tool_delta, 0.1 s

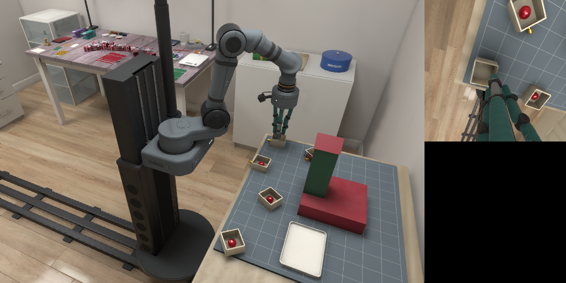R 277 714 1000, 0 100 -1, 65 -1 -76, 25. Base. Camera 804, 0 61 79, 100 0 0

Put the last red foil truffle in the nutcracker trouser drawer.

R519487508500502498498
